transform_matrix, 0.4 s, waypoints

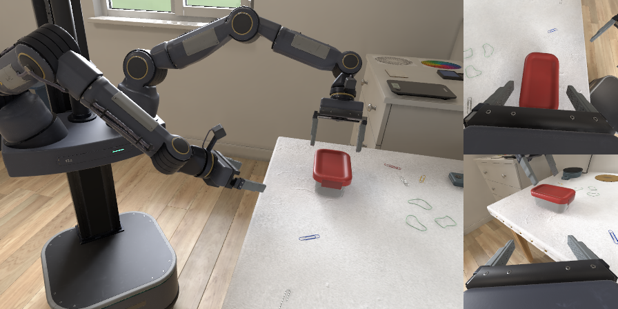R 515 306 812, 5 88 -47, 100 -5 0, 110. L 560 558 864, 41 -42 -81, -71 -71 1, 110. Camera 1131 -119 1273, -75 46 -47, 51 86 3
right matrix: 0.023 0.999 0.045 0.515 0.467 -0.051 0.883 0.306 0.884 0.001 -0.468 0.812; gripper: 0.110
left matrix: 0.574 -0.708 0.412 0.560 -0.570 -0.707 -0.419 0.558 0.587 0.006 -0.809 0.864; gripper: 0.110

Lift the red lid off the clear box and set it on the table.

left matrix: 0.574 -0.708 0.412 0.578 -0.571 -0.707 -0.419 0.538 0.587 0.005 -0.809 0.815
